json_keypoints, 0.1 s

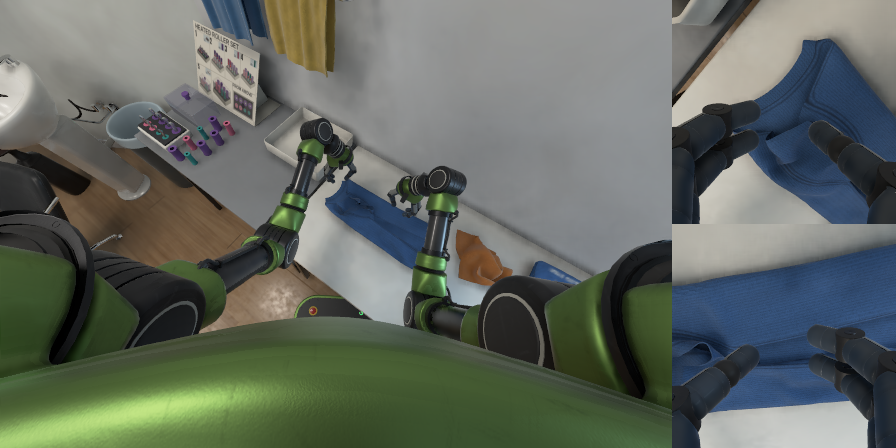R 488 -212 883, 0 0 -100, -58 -82 0, 34, tips 0 -26 146, 12 24 146, -12 25 147. L 605 14 887, 0 0 -100, 11 -99 0, 34, tips 0 26 146, 12 -25 147, -12 -25 146. Base. Head 3 66. Camera 94 2 1600, 41 2 -91, 5 -100 0
{"right": {"points": [487.6, -212.2, 1002.5, 503.5, -190.3, 882.5, 472.3, -234.3, 882.5], "thumb": [0.0, -26.3, 145.5], "index": [11.5, 24.5, 146.5], "middle": [-11.5, 24.8, 146.6]}, "left": {"points": [605.2, 13.9, 1006.9, 608.1, -12.9, 886.8, 602.0, 40.9, 886.9], "thumb": [0.0, 26.4, 145.8], "index": [11.5, -24.8, 146.5], "middle": [-11.5, -24.9, 146.3]}, "base": [0.0, 0.0, 0.000], "head": [0.049, 1.151]}

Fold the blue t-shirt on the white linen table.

{"right": {"points": [487.2, -212.3, 1002.8, 503.2, -190.2, 882.8, 471.8, -234.4, 882.8], "thumb": [0.0, -26.2, 145.9], "index": [11.5, 24.4, 147.1], "middle": [-11.5, 24.4, 146.9]}, "left": {"points": [606.6, -3.4, 1007.0, 608.4, -30.3, 887.0, 604.1, 23.8, 887.1], "thumb": [0.0, 26.2, 145.7], "index": [11.5, -24.9, 146.5], "middle": [-11.5, -25.8, 146.2]}, "base": [-0.8, -3.6, 0.026]}
